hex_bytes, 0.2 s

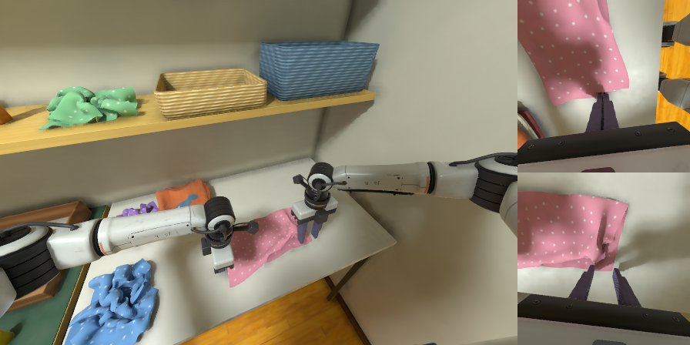R 170 555 316, 3 100 -8, 94 0 35, 44. L -121 572 223, -13 99 -4, 34 0 -94, 2. Base. Head -12 40. Camera 1377, 0 64 77, 100 0 0

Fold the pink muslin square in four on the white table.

7E57D4825800800800A7F800800800800800800F7E800800800800800
